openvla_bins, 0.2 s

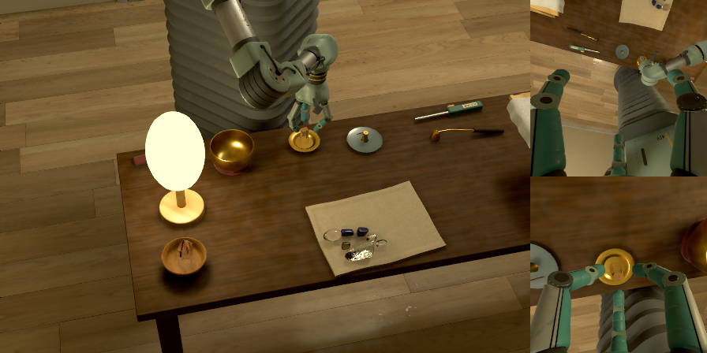R 112 -143 2048, -11 75 66, -91 -34 24, 45, tips 0 -30 146, 27 16 146, -26 16 146. L 301 -529 1677, -1 65 76, -54 64 -55, 142, tips 0 82 147, 71 -41 147, -71 -41 147. Camera 2244, 1 -65 -76

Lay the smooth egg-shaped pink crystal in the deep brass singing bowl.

134 149 102 131 126 122 82 128 128 128 128 128 128 128 128 128 128 128 128 128 128 128 255 128 128 128 128 128 128 128 128 128
